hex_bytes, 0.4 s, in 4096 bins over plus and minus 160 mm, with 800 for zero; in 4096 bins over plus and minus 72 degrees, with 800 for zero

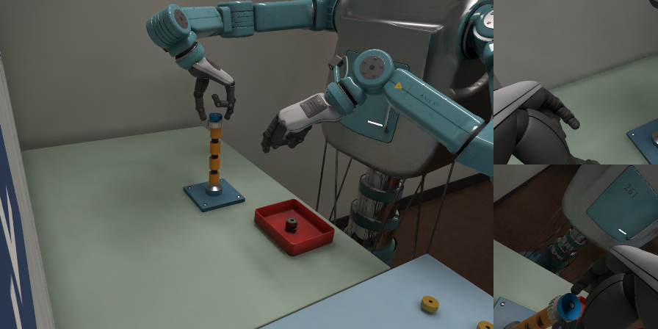R -56 293 882, 0 100 0, 96 0 27, 26, tips 15 19 125, 15 76 126, 6 43 74. L 85 297 725, -26 87 43, 86 0 52, 30, tips 15 -15 125, 15 -77 125, 6 -43 74. Base. Camera 514, 3 43 90, 100 -6 0

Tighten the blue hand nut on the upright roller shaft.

8037FF7FC7FD7FD7EED7380285C804804796800800800800800800800800800800AEB800800800800800800800800800800800800
